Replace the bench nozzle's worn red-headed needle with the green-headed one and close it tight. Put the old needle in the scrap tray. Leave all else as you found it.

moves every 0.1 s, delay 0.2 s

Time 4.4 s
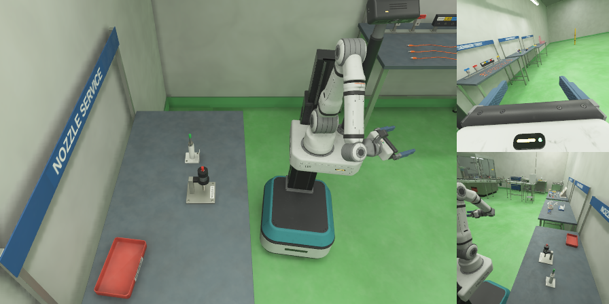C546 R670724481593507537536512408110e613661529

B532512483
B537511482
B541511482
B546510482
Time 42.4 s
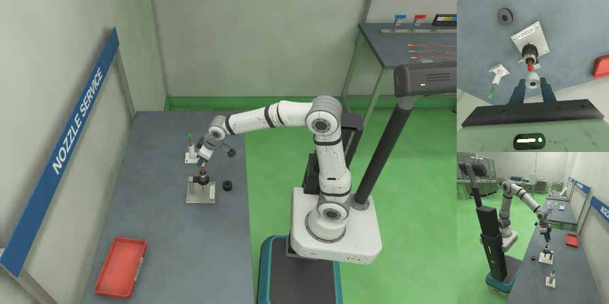C546 R471753480464592514465500406031e572663443

R492516451499495500500
R493526455499495500500
R494537466499495500500
R495544475500495500500
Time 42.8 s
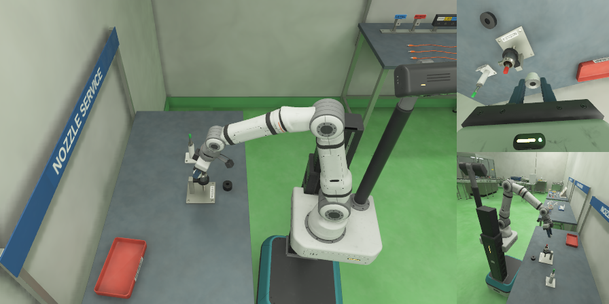C546 R468758461464593511471500404031e571663439

R498551486500495500500
R499552493500495500500
R500553498499496500500
R500552499500496500500
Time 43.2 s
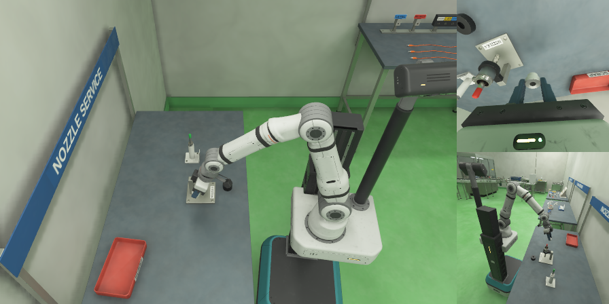C546 R466777454463593509478500402031e561667439

R501552500500496500500
R500548499500496500500
R501539500
R500527500500498501500
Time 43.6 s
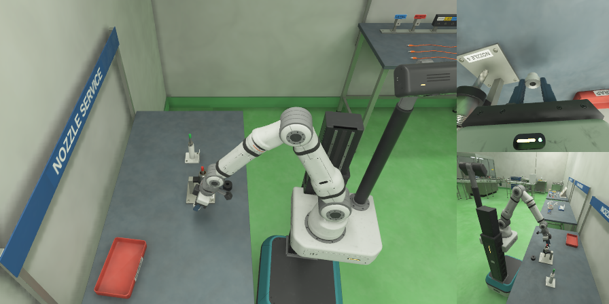C546 R466799454463593506484500401031e547673442

R500517500
R500512500500500500500
R500506500
R501502499
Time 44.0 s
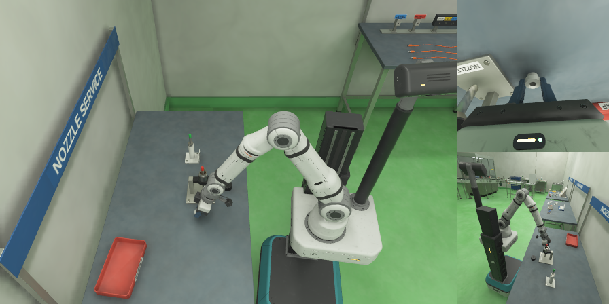C546 R466807454462593506485500401031e541677443

hold
hold
R501502500500500499510
hold
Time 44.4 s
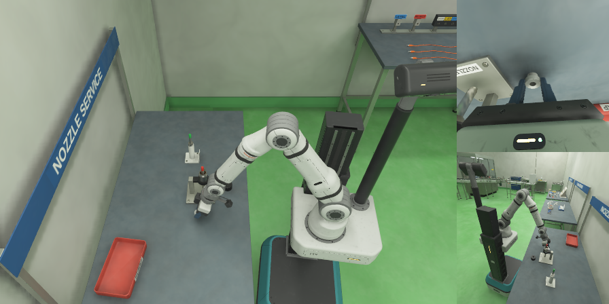C546 R466807454462592506485500401031e541678443

hold
hold
R500497500
R500489500
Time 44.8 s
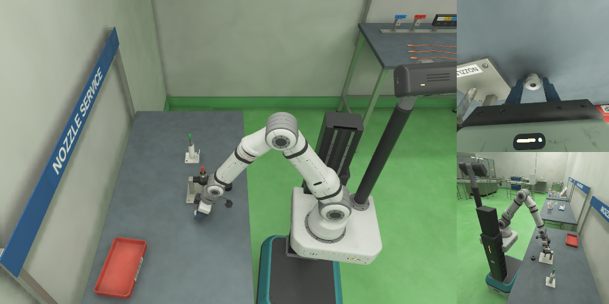C546 R466808454463593506485500401041e541678443

R500478500
R500463500500502501500
R499452500500504501500
R499446502500505501500
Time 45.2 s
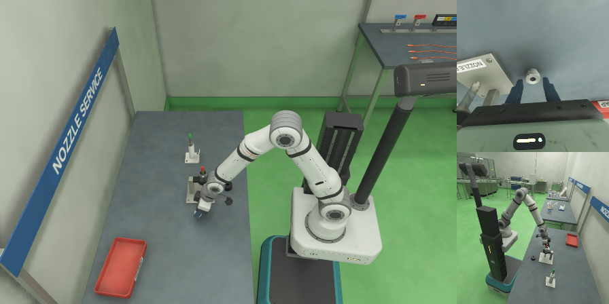C546 R466800454463593506484500401041e547674442

R500446504501505501500
R502447510501505502500
R504449517500506502491
R507455529500507501500
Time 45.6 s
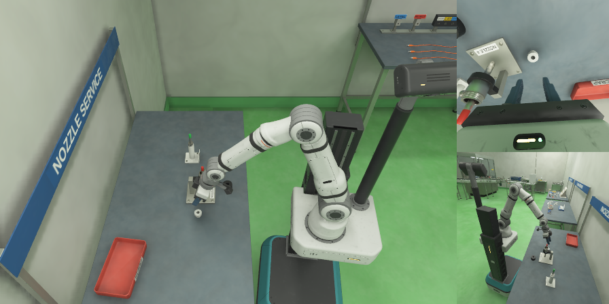C546 R467778456461592510477501403041e561666440

R509464539500507501500
R511476546501506501500
R512488549501505501500
R510501541501504501500
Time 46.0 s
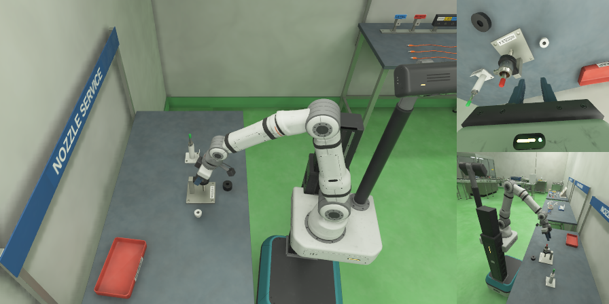C546 R470763470461591513468500405032e571663441

R505511529500504501500
R500517515
R496519507
R495517502
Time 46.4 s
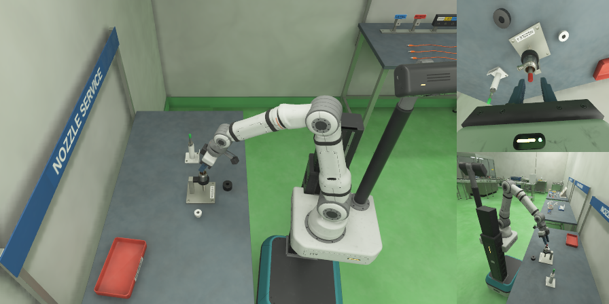C546 R473766483460591515464499407032e570664445

R496514501
R497508500
R499503500
hold
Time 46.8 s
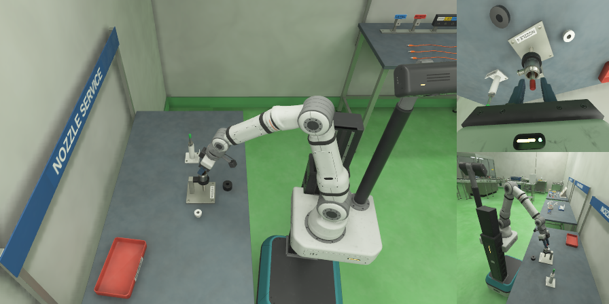C546 R471771484460590515464500407032e565666447

R500499500500500500468
hold
hold
R500500500
hold
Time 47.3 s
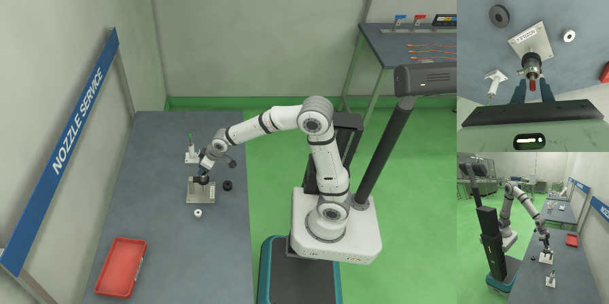C546 R471771484460590515464500407018e565666447

hold
hold
hold
R500488500
R500476500
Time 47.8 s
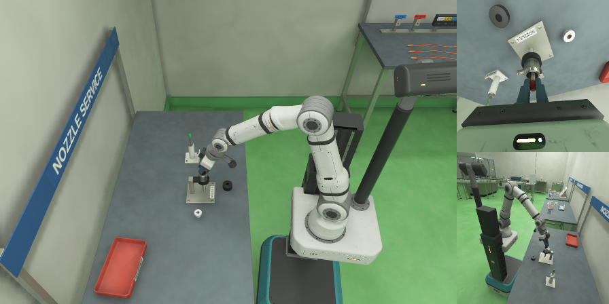C546 R471771484460590515464500407011e565666447

R500463500
R500457500
R500454500
R500454500
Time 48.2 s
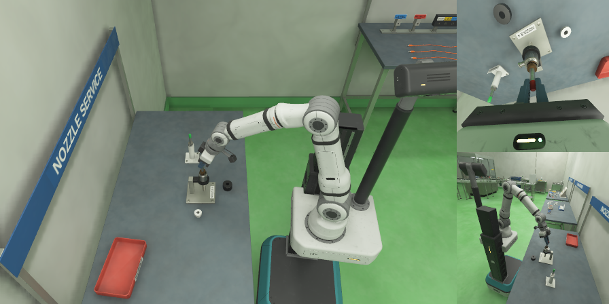C546 R471758484460591515464500407011e571663445

R500454500
R499455499500501500500
R495456494497505499500
R490462487493509497500
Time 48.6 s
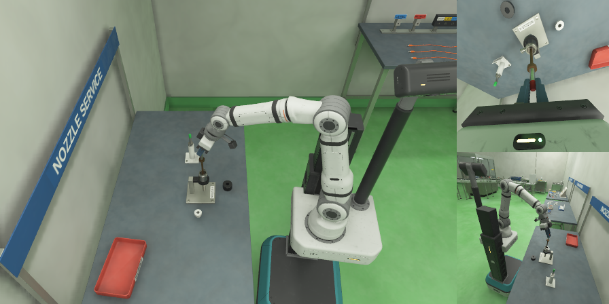C546 R471740484460590515463500407011e578662442

R480479477488515495500
R473497468484519494500
R468509462482522494500
R467513460482522494500
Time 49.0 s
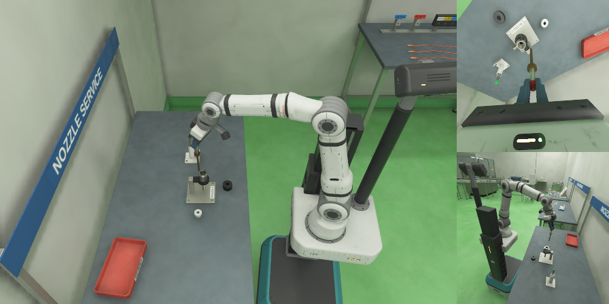C546 R464730475468595508446489417011e570663443

R467516459483522494500
R467519459483522494500
R466522458482522494500
R466524458482521494500
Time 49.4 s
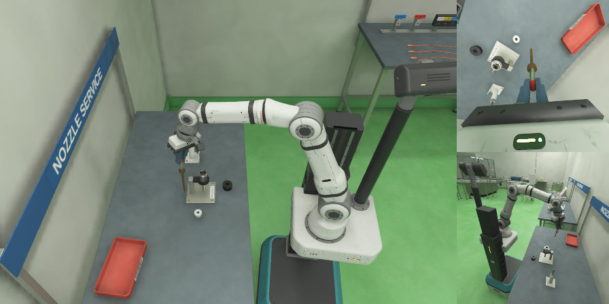C546 R451736459477597493422478442011e554670443

R464526458482521494500
R464528458482521494500
R464530459483521494500
R465532459484521495500
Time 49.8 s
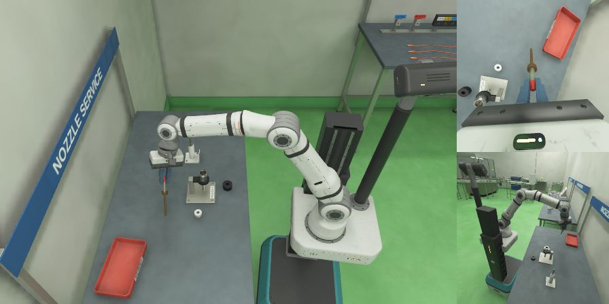C546 R436747441482595475407475474011e538680443

R465534460484520495500
R466535461484519495500
R466537463485518495500
R467537464486518496500
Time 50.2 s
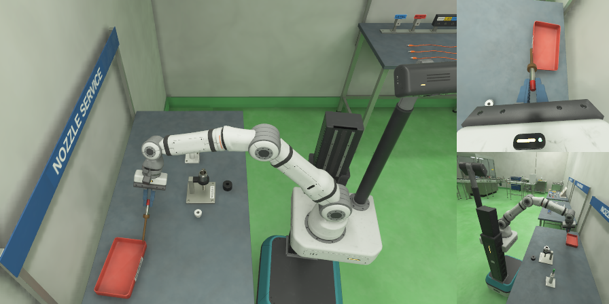C546 R422760425480589459402481506011e525692441

R467538464486518496500
R468539466487517496500
R471538469488515497500
R475533474490512498500
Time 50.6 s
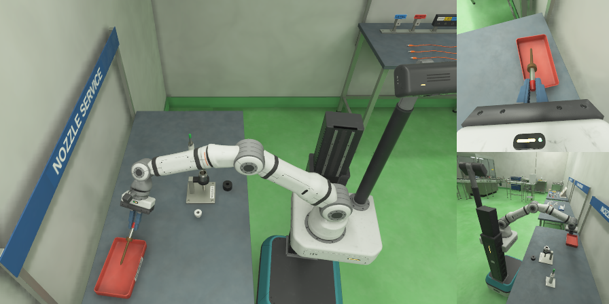C546 R409776410475582448406492533011e513706437

R483523483493509498500
R489514490496506499500
R495505496
hold
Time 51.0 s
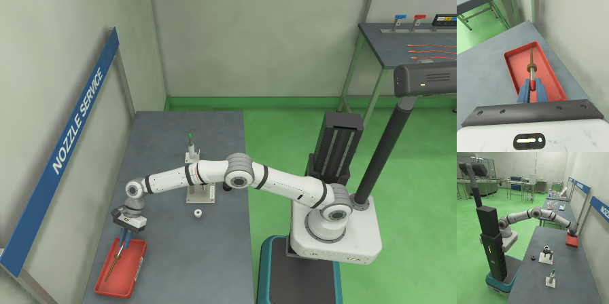C546 R401786402471577443411500545011e508717435

hold
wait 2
R502508501
R504518501
R506526502
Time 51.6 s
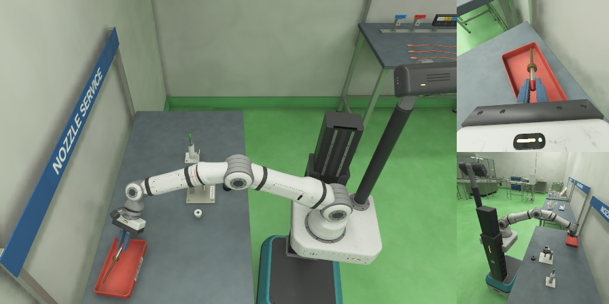C546 R401787401470577443411499546011e508717434

R506527503
R506526505
R504523505
R503521505
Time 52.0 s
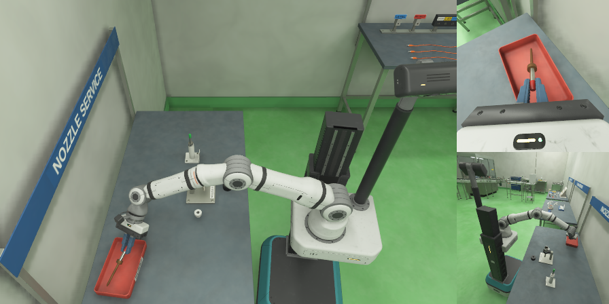C546 R403797402470577443411499546011e507719435

R502519504
R502517502
R502514502
R501509501
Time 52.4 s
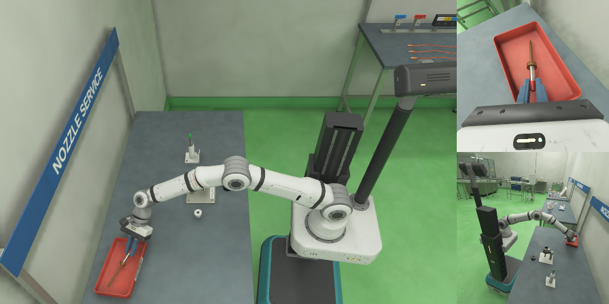C546 R404805404470576443411499546011e506722436

hold
hold
R500501500501500499511
hold
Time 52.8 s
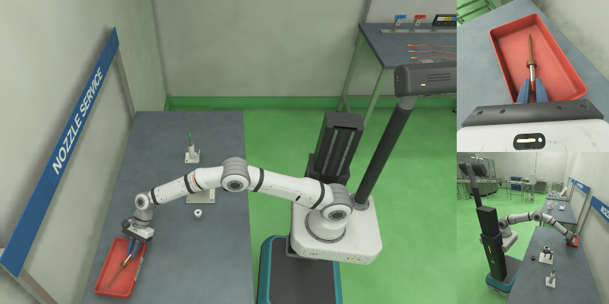C546 R404808405470576443411499546011e505722436

hold
hold
R500497500500500500512
R501488501
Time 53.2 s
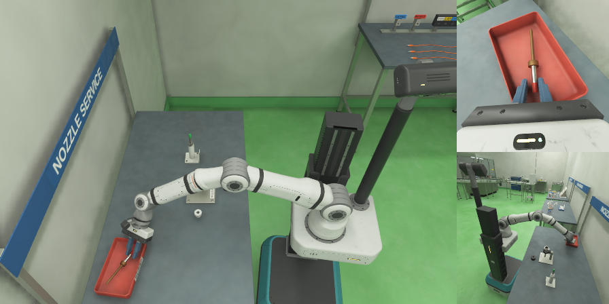C546 R404808405470577443411500546022e505723436

R502476503
R504462508502499501500
R506455515505496501500
R512454529511491503500
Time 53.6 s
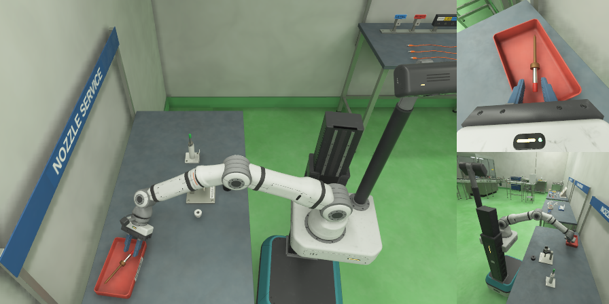C546 R405799406470577444411499546034e508717437

R517460542517487505500
R522468552521484506500
R523474557522482506500
R524478561523481506500
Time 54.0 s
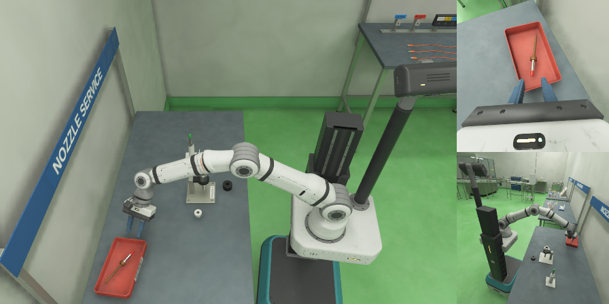C546 R411783421473586456406485529034e515704440

R525480564523481505500
R526482565522481505500
R526484566521481504500
R526486566520481503500
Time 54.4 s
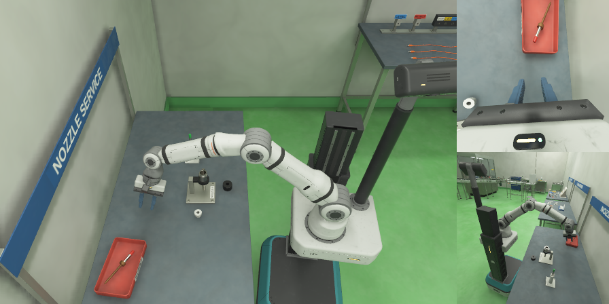C546 R421774447474594478404473497034e524693446

R526487566519482503500
R526490567518483503500
R526491567517483502500
R526493567517483501500
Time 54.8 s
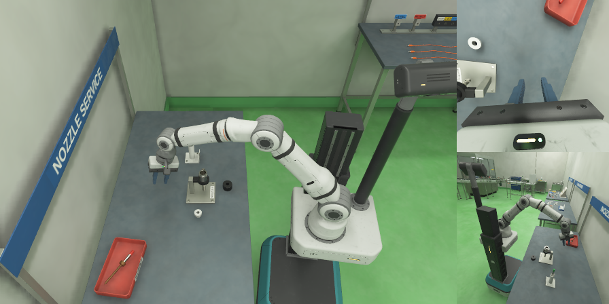C546 R432769473473596496410473466034e533685452

R526494566516484501500
R526495566515484501500
R526496566514485500500
R526498566514485500500
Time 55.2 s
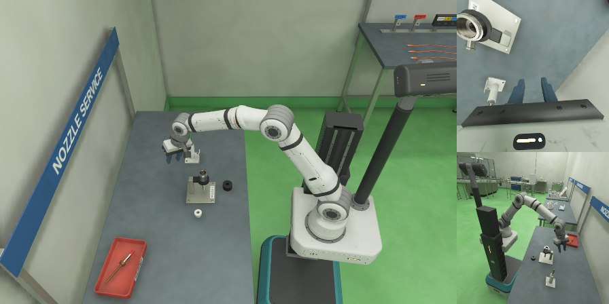C546 R443766500470595511421482441034e541681459

R526499564513485500500
R524499558512487500500
R520500550510489499500
R514500535507493499500
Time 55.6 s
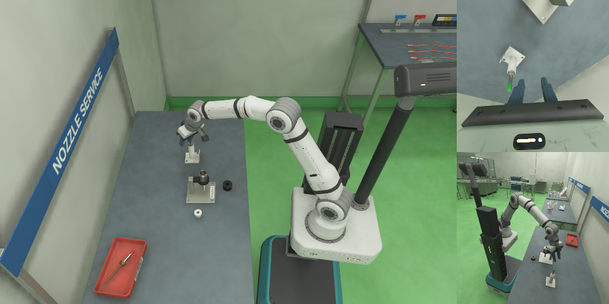C546 R453766526466592521435494424034e546680467

R508500522504496500500
R504500509502498500500
hold
R500500500
